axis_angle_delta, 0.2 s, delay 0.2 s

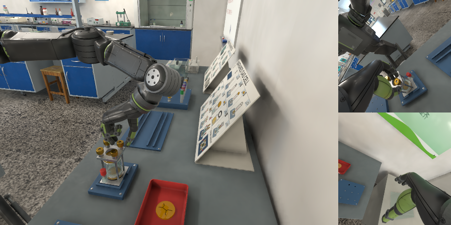R 502 -148 423, 0 0 -100, 100 0 0, 96, tips 15 -12 123, 21 106 124, 4 106 125, -13 107 122, -28 104 102. L 476 283 136, -7 -12 -99, 97 20 -9, 26, tips 15 -27 125, 24 -67 125, 6 -68 125, -10 -40 61, -21 -39 56. Base. Camera 787 -55 467, -38 79 -48, 90 44 1

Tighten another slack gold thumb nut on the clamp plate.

right position: 0.0 0.0 0.0
left position: -1.2 -0.1 1.6; rotation: 0.00 -0.01 1.00 41.1; gripper: 2.5; thumb: 0.0 0.0 0.0; index: 0.0 0.0 0.0; middle: 0.0 0.0 0.0; ring: 0.0 0.0 0.3; little: 0.0 0.0 0.3
base: 0.0 0.0 0.0
